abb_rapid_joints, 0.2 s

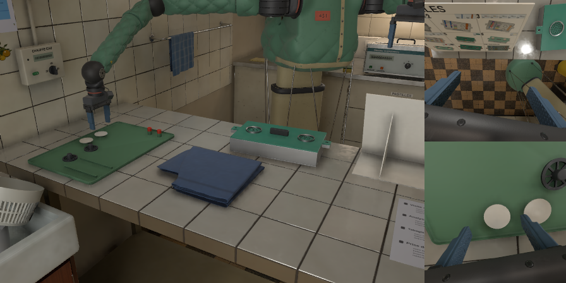R joints 89 116 -116 85 -87 63 -86, 229 -1017 60, 0 0 -100, 81 -59 0, 82. L joints 93 32 -82 114 -84 97 -151, 657 4 397, 0 0 -100, -81 -59 0, 110. Torso joints 862. Base. Camera 1707 -849 589, -90 18 -40, 20 98 0
T_ROB_R: MoveAbsJ [89.0,115.8,-116.2,84.6,-86.8,62.6,-85.8], vmax, fine, tool0;
T_ROB_R: g_MoveTo 81.8;
T_ROB_L: MoveAbsJ [92.8,31.7,-82.1,113.8,-84.3,97.4,-151.1], vmax, fine, tool0;
T_ROB_L: g_MoveTo 110.0;
Set_torso [861.6];
Set_base [0.0,0.0,0.0];

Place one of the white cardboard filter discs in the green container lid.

T_ROB_R: MoveAbsJ [90.4,115.2,-118.1,83.6,-86.8,62.0,-86.0], vmax, fine, tool0;
T_ROB_R: g_MoveTo 61.8;
T_ROB_L: MoveAbsJ [92.8,31.7,-82.1,113.7,-84.3,97.4,-151.2], vmax, fine, tool0;
